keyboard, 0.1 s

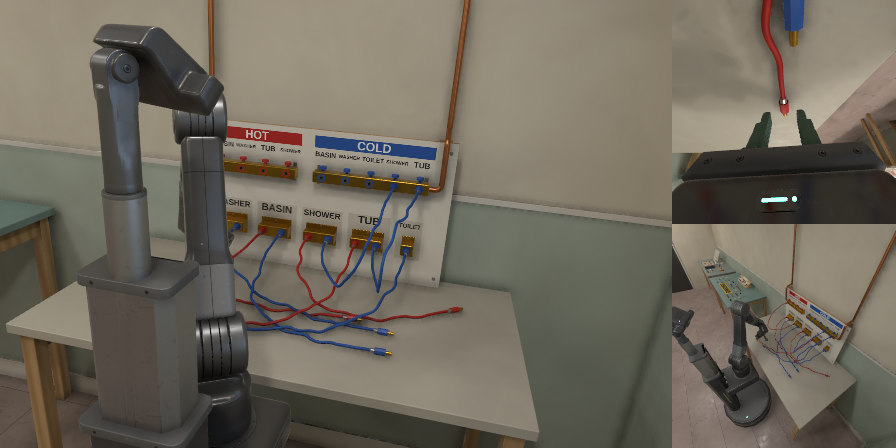R -381 674 1169, -51 86 -2, 4 0 -100, 36. Base. Camera 1531, 2 34 94, 100 -6 0

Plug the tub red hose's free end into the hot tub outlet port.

> a5 f8
